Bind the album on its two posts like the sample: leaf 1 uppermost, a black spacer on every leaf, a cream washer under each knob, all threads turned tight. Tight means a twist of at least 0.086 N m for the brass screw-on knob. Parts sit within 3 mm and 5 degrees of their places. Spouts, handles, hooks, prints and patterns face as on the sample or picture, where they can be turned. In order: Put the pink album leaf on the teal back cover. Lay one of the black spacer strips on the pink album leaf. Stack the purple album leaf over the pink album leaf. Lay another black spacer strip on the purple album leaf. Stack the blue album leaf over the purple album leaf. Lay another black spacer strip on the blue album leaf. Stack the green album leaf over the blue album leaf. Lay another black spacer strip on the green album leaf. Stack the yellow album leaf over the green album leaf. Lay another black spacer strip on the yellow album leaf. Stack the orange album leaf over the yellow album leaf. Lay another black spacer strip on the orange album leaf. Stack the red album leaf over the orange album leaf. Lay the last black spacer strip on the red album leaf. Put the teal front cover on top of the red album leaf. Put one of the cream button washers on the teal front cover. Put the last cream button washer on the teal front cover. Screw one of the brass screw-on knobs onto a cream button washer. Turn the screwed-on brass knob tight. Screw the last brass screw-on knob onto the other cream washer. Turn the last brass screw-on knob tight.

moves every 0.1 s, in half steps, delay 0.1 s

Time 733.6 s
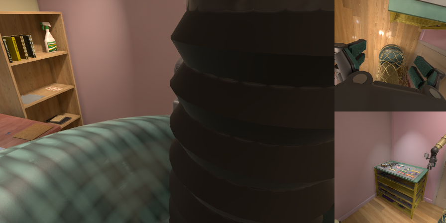C525 R514594383501600500590499456112e558450311

hold
B501500502
B503500508
B505500516
B508500524
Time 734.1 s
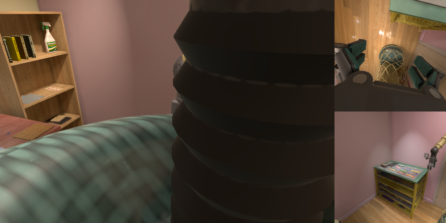C525 R513593384500600500590499457112e557450312

R498500501 B510500532
B513500539
B515501546
B517501553
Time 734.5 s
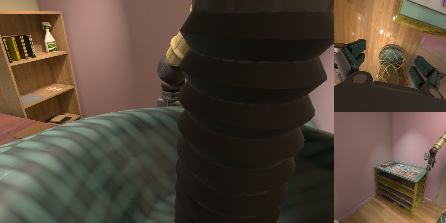C525 R501593389501600500594499467112e553450321

R498502501 B519501559
B522501564
R498500500 B523502569
B524502574
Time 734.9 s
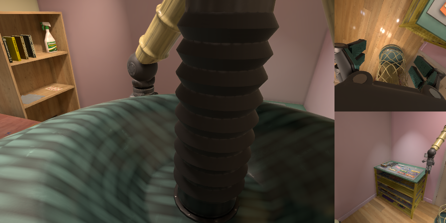C525 R478594396501600500599499484112e543450337

B526502576
B527502578
B527502581
R498500500 B528502583
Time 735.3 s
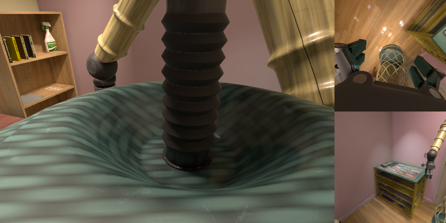C525 R448594397501600500600499508112e526450355

B528502583
B527502583
B527502582
B527502580
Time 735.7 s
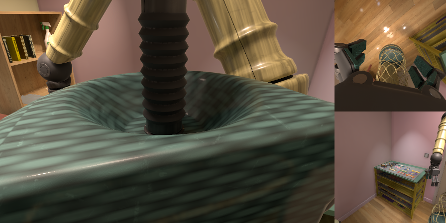C525 R417594391501600500594499533112e502450370

B526502578
B525502574
B523502570
B521502565
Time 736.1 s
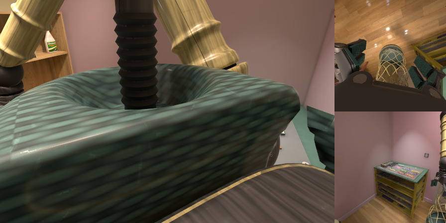C525 R390594379501600500584499554112e478450378

B520502559
R502500500 B518502553
B516501547
B514501540
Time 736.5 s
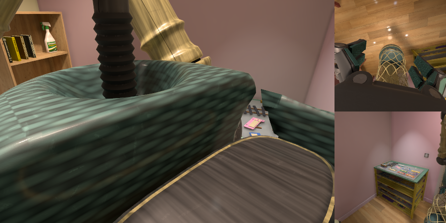C525 R372594366501600500574499568112e458450380

B511501533
B508501526
R502498500 B506501518
B503501511
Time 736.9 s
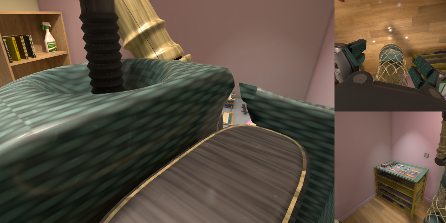C525 R364594358501600500567499574112e447450380

R501500502 B502501504
B503501499
B507501496
B512501493
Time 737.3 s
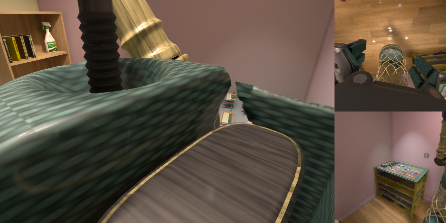C525 R363593358501600500567499575112e445450380

B516501490
B520500486
B524500483
B529500481
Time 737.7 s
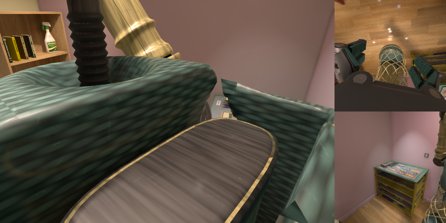C525 R358594366501600500568499573112e441450386

B533500478
B537499474
R500500502 B540499472
B544499472
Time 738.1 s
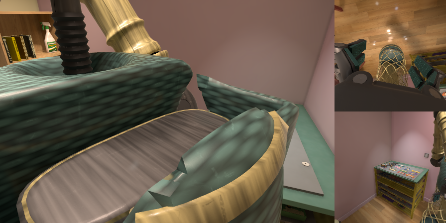C525 R350594383501600500572499569112e435450397

B547498471
B551498468
B554498469
R501500502 B557498468
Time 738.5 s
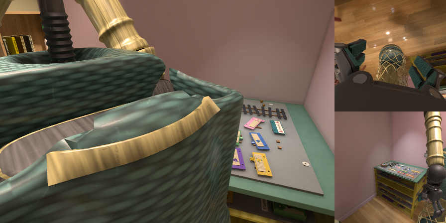C525 R342594408501600500577499564112e427450415

B559497466
B562497465
B565497466
B567497466
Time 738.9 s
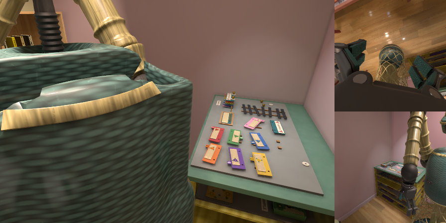C525 R334593440501600500583499556112e420450438

B568497465
B570497465
B572497465
B573497464
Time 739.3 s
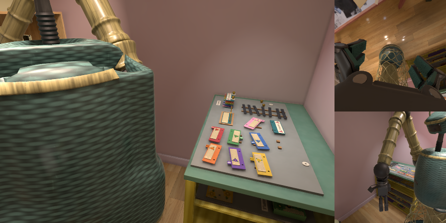C525 R328593477501600500589499546112e413450465

B573497463
B574497463
B575497463
B575496462
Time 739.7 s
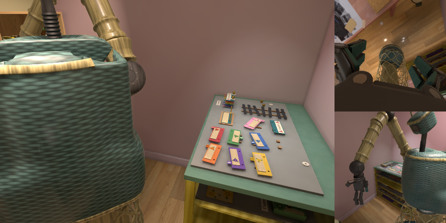C525 R326594512501600500593499537112e409450495

B575496462
B575497464
B574497465
B573497463
